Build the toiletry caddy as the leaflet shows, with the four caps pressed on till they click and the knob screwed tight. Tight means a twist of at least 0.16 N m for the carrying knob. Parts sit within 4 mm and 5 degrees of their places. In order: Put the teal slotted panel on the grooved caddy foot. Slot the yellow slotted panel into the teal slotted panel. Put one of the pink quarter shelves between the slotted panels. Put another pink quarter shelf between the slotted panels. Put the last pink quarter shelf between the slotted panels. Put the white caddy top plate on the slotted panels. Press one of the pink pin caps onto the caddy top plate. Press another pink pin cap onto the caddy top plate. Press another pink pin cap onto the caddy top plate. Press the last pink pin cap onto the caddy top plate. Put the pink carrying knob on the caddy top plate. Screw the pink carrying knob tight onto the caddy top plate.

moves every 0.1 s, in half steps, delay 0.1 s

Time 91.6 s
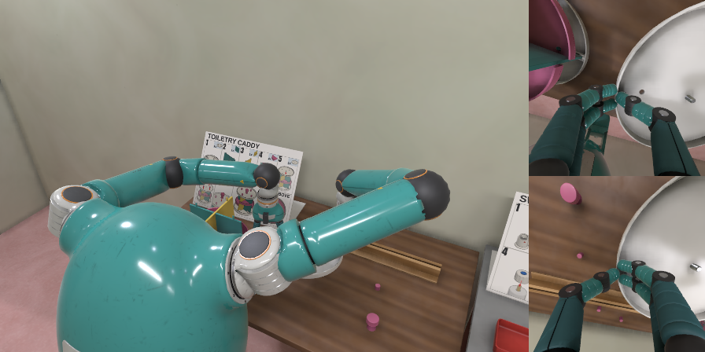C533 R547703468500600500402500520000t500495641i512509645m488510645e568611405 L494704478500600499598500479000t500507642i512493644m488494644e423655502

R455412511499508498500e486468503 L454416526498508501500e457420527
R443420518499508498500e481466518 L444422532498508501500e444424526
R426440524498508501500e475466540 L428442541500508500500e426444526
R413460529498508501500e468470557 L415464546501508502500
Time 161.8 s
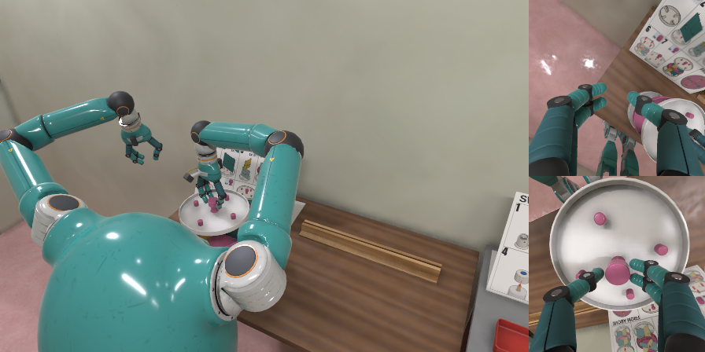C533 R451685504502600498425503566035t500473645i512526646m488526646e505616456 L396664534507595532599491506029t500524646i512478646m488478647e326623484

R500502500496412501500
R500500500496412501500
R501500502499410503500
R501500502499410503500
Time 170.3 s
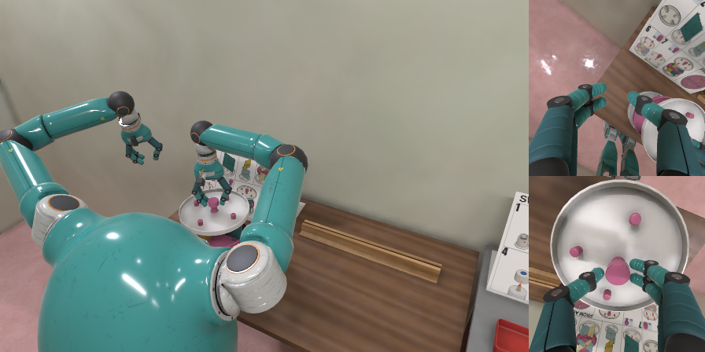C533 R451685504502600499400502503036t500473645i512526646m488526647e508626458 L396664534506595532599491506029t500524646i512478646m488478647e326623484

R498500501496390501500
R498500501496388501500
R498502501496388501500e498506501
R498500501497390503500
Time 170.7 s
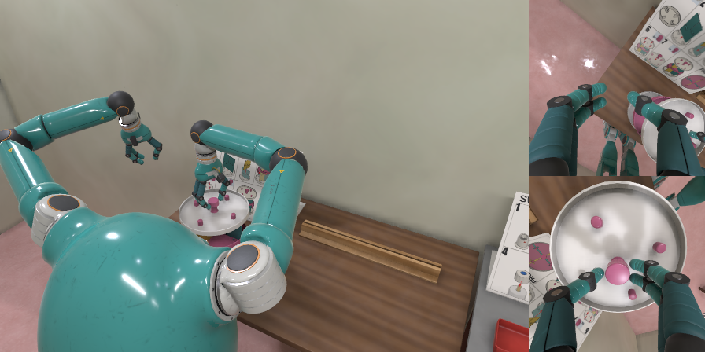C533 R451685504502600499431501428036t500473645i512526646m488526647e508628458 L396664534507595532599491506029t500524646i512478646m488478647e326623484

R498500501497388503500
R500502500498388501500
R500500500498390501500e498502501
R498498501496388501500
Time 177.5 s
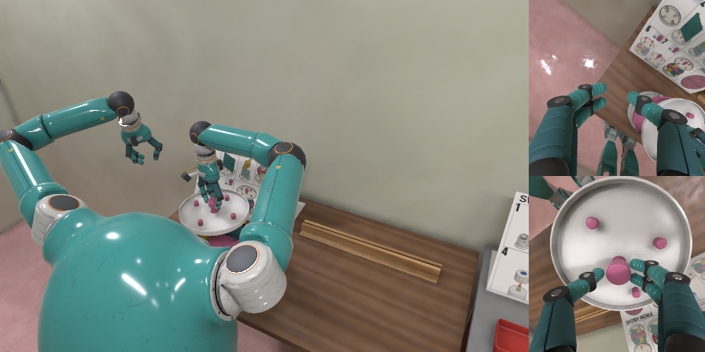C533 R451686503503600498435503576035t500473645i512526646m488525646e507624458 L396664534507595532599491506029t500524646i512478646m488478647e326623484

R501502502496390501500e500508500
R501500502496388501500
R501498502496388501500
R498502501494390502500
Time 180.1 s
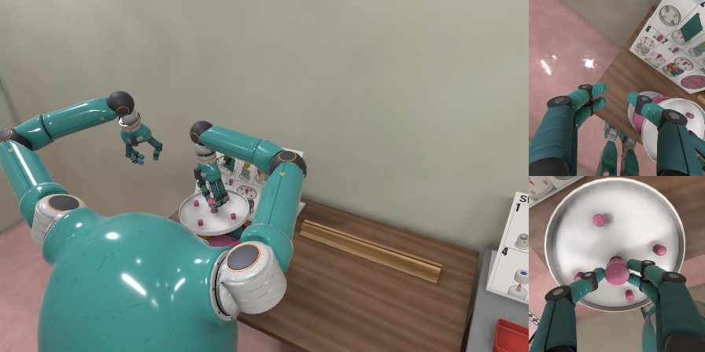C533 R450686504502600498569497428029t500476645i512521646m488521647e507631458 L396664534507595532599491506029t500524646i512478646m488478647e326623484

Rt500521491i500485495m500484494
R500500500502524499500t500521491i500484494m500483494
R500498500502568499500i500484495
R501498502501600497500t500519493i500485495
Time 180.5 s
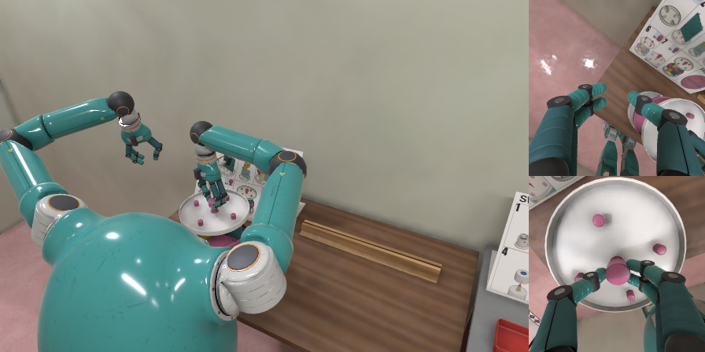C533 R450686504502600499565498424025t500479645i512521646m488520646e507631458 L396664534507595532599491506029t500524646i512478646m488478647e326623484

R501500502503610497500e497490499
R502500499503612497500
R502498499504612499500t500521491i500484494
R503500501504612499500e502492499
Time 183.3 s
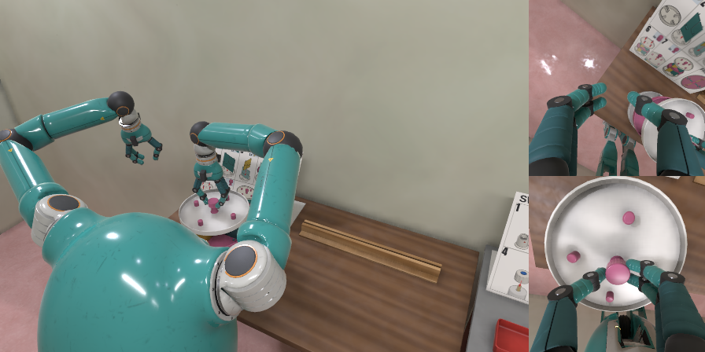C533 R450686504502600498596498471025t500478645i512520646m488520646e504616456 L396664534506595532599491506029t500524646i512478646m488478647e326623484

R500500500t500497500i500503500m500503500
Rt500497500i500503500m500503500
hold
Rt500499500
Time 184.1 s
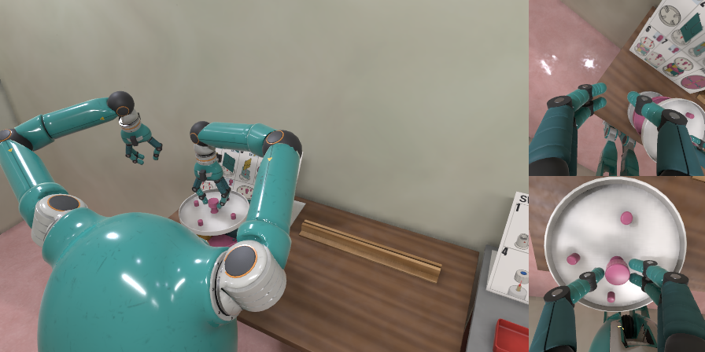C533 R450686504502600499598498479034t500474645i512525647m488525647e504615456 L396664534507595532599491506029t500524646i512478646m488478647e326623484

R501502497497396503500
R500500500497394503500e507512501
R502500499496394501500
R499498498498394501500
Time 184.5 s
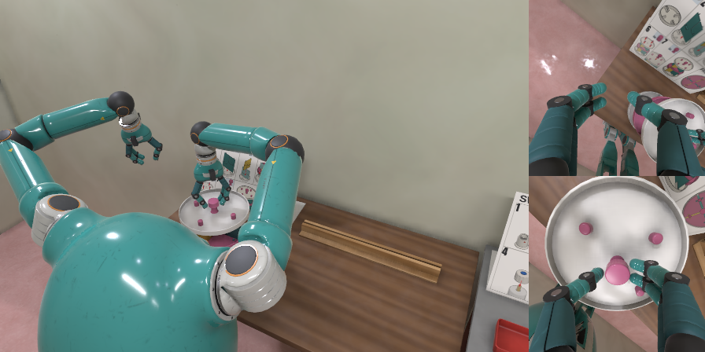C533 R450686504502600498584500554036t500473645i512526647m488526647e506619457 L397664534506595532599491506029t500524646i512478646m488478647e326623484

R499500498497394503500
R502500499497394503500e504510500
R503500501497394503500
R503500501498392501500
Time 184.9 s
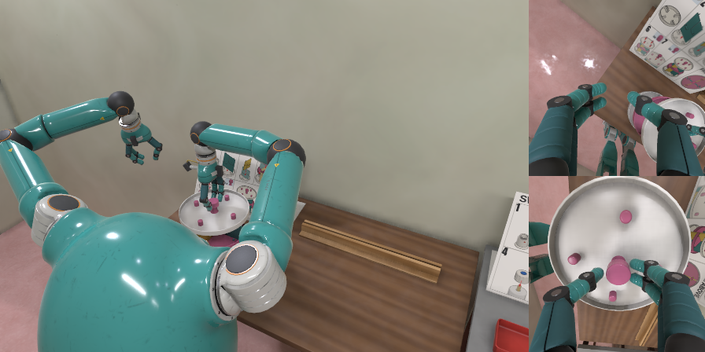C533 R451686504502600498521502598036t500473645i512526647m488526647e507622457 L396664534507595532599491506029t500524646i512478646m488478647e326623484

R502502499496392501500
R500500500497394503500e501506502
R500500500497394503500
R500500500498394501500
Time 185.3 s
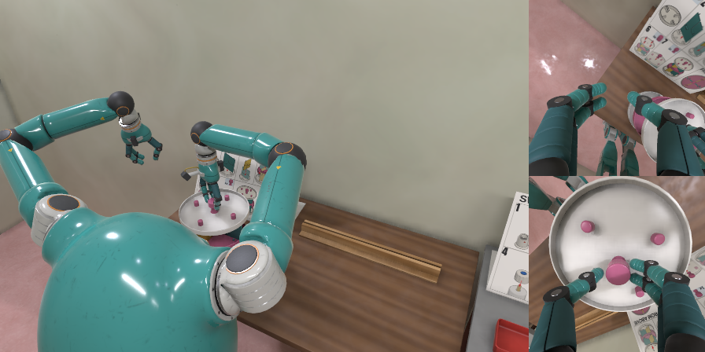C533 R451686504502600498445503583036t500473645i512526647m488526647e507624458 L396664534507595532599491506029t500524646i512478646m488478647e326623484

R500500500496394501500
R501500502496392501500e501508502
R501500502497394503500
R501500502497394503500
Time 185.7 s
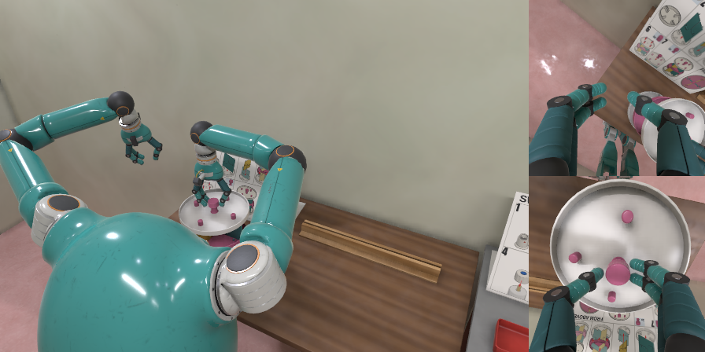C533 R451686504503600498402503518036t500473645i512526647m488526647e507626458 L396664534506595532599491506029t500524646i512478646m488478647e326623484

R500500500499394503500e500504500
R498500501498416501500
R500500500500460500500
R500502500
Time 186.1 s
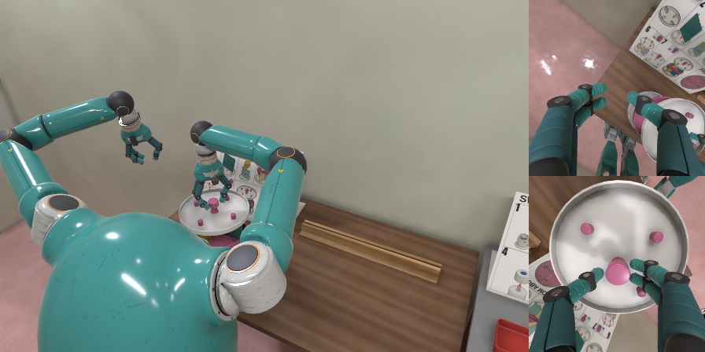C533 R451686504502600498411501454036t500473645i512526647m488526647e507628458 L396664534507595532599491506029t500524646i512478646m488478647e326623483

R501500502500500500500
hold
hold
hold
Rt500504500i500496500m500495500
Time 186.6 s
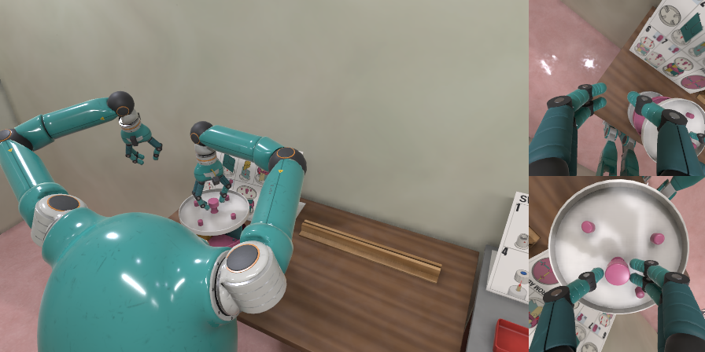C533 R451686504502600498412501453036t500473645i512526647m488526647e507628458 L396664534507595532599491506029t500524646i512478646m488478647e326623483

Rt500505500i500495500m500494500
Ri500495500
Rt500502500i500499500m500499500
Rt500509497i500494498m500492497
R502504499t500519492i500486495m500485494
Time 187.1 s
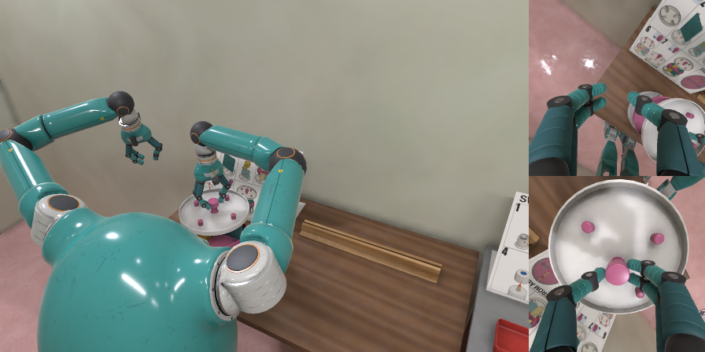C533 R451686504502600498412501453029t500476646i512522647m488522647e507628458 L396664534507595532599491506029t500524646i512478646m488478647e326623483

R502506499t500525489i500481493m500479492
R500508500
Rt500527487i500479492m500477491
hold
R500508500500506500500
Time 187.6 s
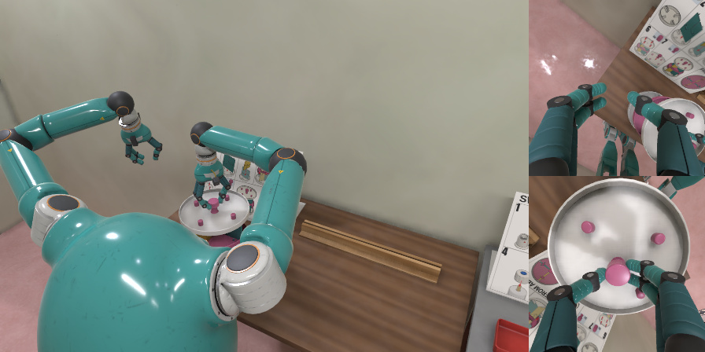C533 R451687504502600499412501453024t500479644i512520646m488520646e507628458 L396664534506595532599491506029t500524646i512478646m488478647e326623483

R499508498500536500500
R499506498501570497500
R499506498501588497500
R499506498503592497500
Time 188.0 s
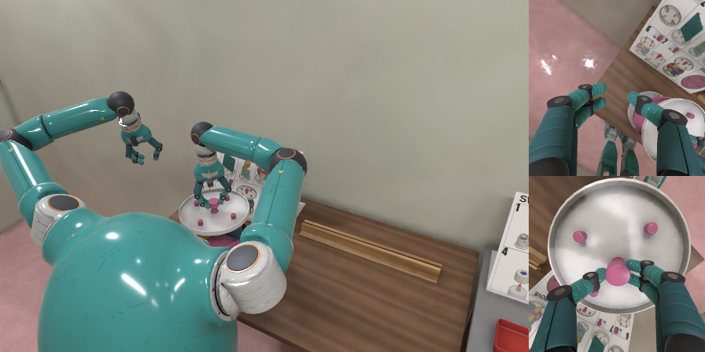C533 R451687504502600498401502486024t500479644i512520646m488520646e508628458 L396664534506595532599491506029t500524646i512478646m488478647e326623484

R499506498503592497500
R499506498503594497500
R499508498502588499500
R499506498502572499500
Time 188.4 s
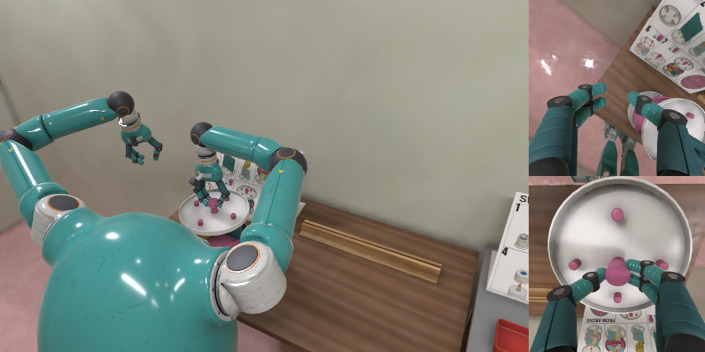C533 R451687504502600499414503551024t500479644i512520645m488520646e508628458 L396664534506595532599491506029t500524646i512478646m488478647e326623483

R499506498501556497500
R499508498501550497500
R499508498499548498500
R499506498499548498500
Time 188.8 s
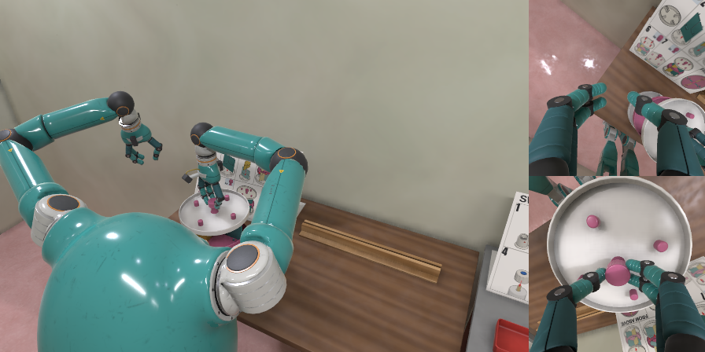C533 R451687504502600499443502582024t500479644i512520645m488520646e508628458 L396664534507595532599491506029t500524646i512478646m488478647e326623484

R499506498499546498500
R499508498501546497500
R499508498501548497500
R500506500499548498500
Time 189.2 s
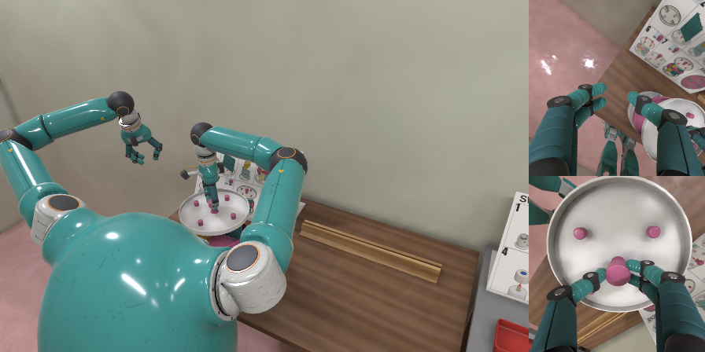C533 R451687504502600499474502597024t500479644i512520645m488520646e508628458 L396664534507595532599491506029t500524646i512478646m488478647e326623484

R500506500500544500500
R500500500500490500500
hold
hold
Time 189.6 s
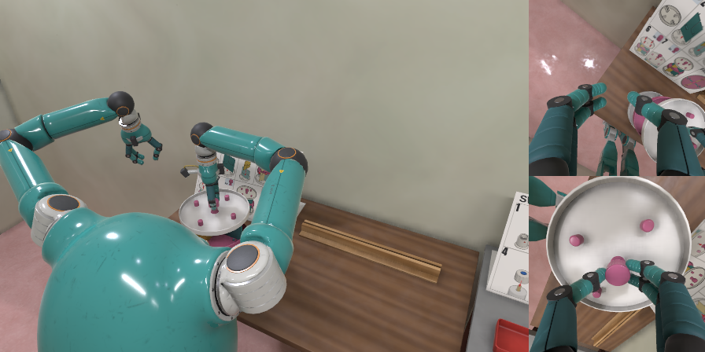C533 R451687504502600499483501599024t500479644i512520646m488520646e508628458 L396664534506595532599491506029t500524646i512478646m488478647e326623484

hold
hold
R500502500500502500500
R500504500500516500500
R500508500500528500500
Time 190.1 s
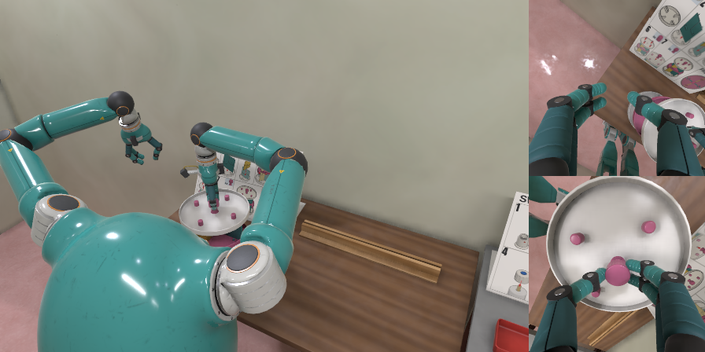C533 R451687504502600499484501599024t500479644i512520646m488520646e508628458 L396664534507595532599491506029t500524646i512478646m488478647e326623483

R498508501499534498500
R498508501499532498500
R500508500500520500500
R500508500500508500500
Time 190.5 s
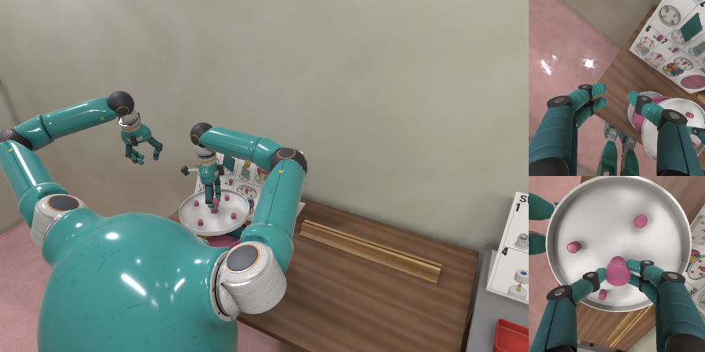C533 R451687504502600499505501600024t500479644i512520645m488520646e508628458 L396664534506595532599491506029t500524646i512478646m488478647e326623483

hold
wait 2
R500498500
Rt500521492i500485495m500483494
Rt500507498i500495499m500494499
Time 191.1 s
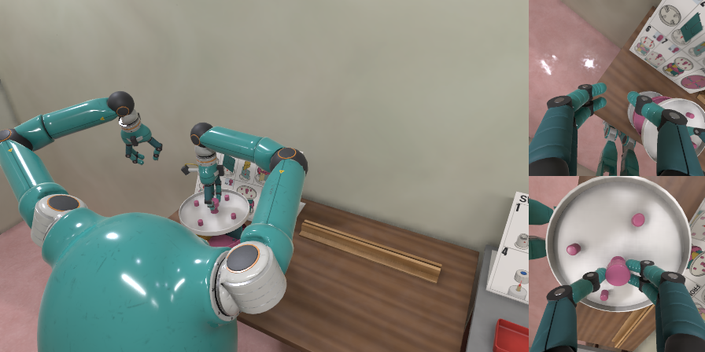C533 R451687503502600499508501600024t500479644i512520645m488520646e508628458 L396664534506595532599491506029t500524646i512478646m488478647e326623484

Rt500499500i500501500m500501500
Rt500498500i500502500m500502500
Rt500497500i500503500m500503500
Rt500497500i500503500m500503500
Ri500503500
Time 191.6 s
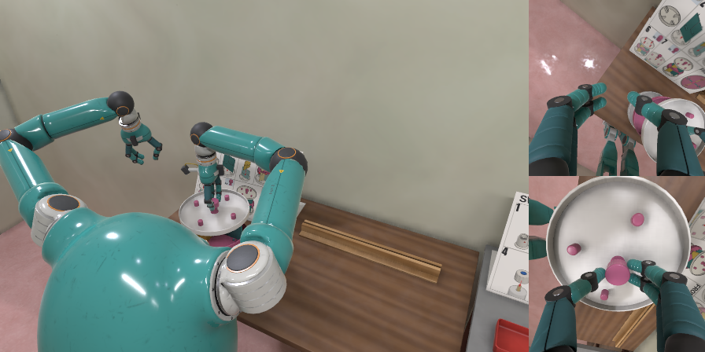C533 R451686504502600499509501600031t500475645i512523646m488523647e508628458 L396664534507595532599491506029t500524646i512478646m488478647e326623483

Ri500503500m500503500
Rt500498500i500503500m500503499
Rm500503500
R500496500t500495501i500505501m500505500
R500472500502500499500t500488500i500511500m500511500
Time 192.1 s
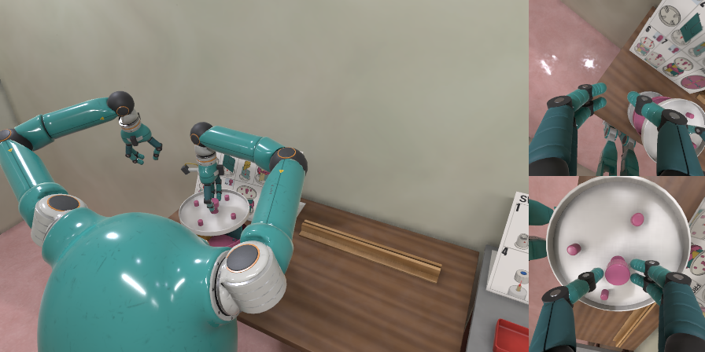C533 R451686504502600499509501600038t500472645i512527646m488527646e508628458 L396664534507595532599491506029t500524646i512478646m488478647e326623483

R504446499505500502500t500489500m500510500
R526430479517500506500i500508500
R553428459532500509500t500497500
R565432452536500509500
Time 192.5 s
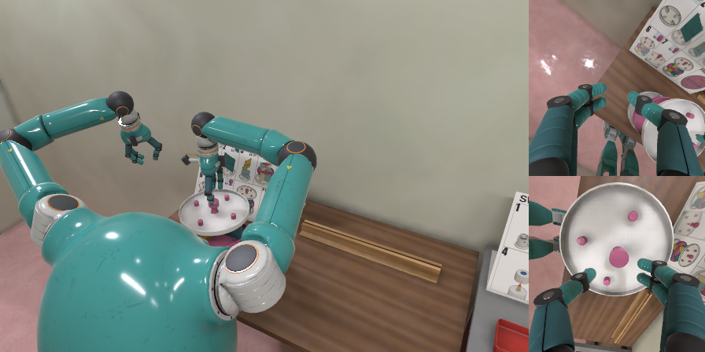C533 R454675501500600508509492599058t500461645i512537646m488537646e513623456 L396664534507595532599491506029t500524646i512478646m488478647e326623483

R562442451533500508500
R547456462525500507500e576476444
R532470477513500506500
R517484489505500502500
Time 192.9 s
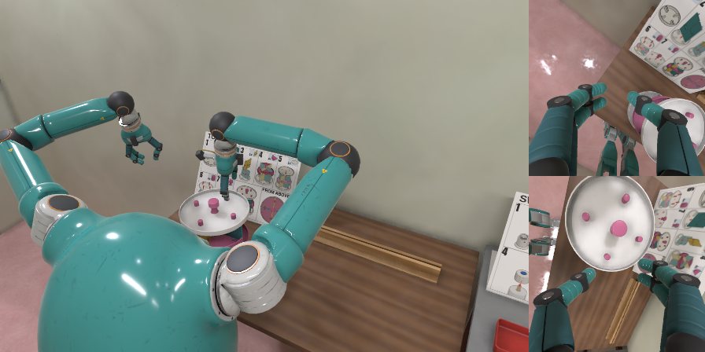C533 R466663492494595531510470595060t500461645i512538647m488537646e535616442 L397664534507595532599491506029t500524646i512478646m488478647e326623483

hold
hold
R500500500
hold
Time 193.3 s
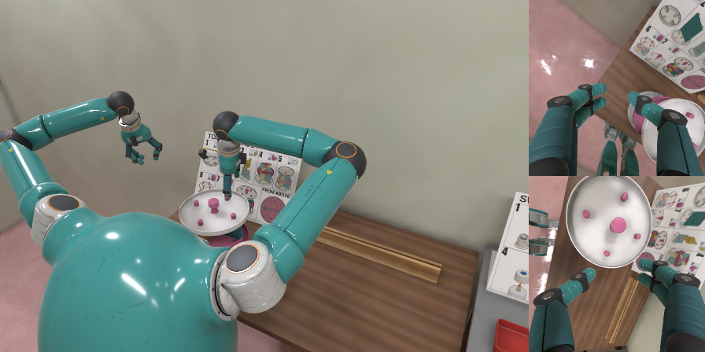C533 R467662491493594532510469594060t500461645i512538647m488537646e538615440 L396664534507595532599491506029t500524646i512478646m488478647e326623483

hold
hold
hold
hold
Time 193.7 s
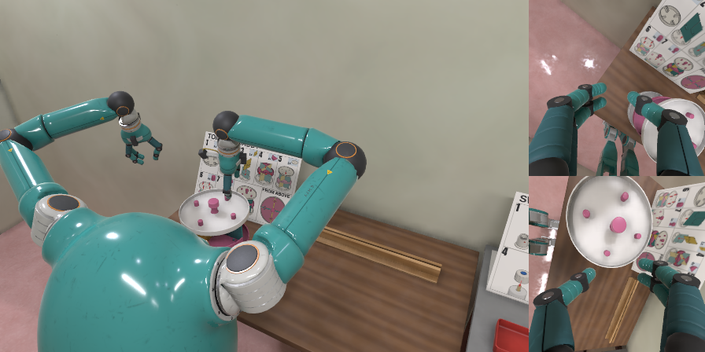C533 R467662491493594532510469594060t500461645i512538647m488537646e538615440 L396664534507595532599491506029t500524646i512478646m488478647e326623483

hold
hold
hold
hold
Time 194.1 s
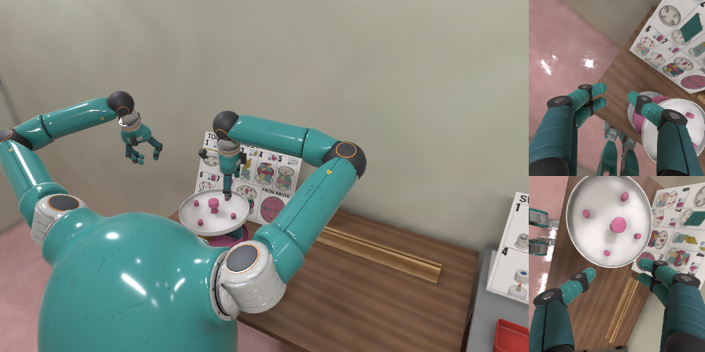C533 R467662491493595532510469594060t500461645i512538647m488537646e538615440 L396664534507595532599491506029t500524646i512478646m488478647e326623483

done
